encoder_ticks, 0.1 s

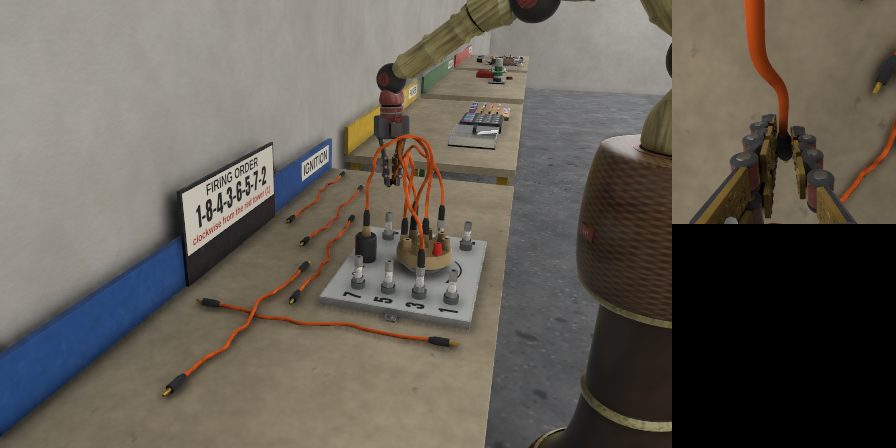R joints 37 35 63 27 3 59 -140, 593 -401 100, -4 8 -100, 98 20 -2, 13. Torso joints 395. Base. Camera 787 1130 572, -2 -93 -37, -100 2 1
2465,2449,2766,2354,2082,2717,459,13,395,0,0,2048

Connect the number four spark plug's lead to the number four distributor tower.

2484,2365,2832,2405,2099,2722,597,0,394,0,0,2048
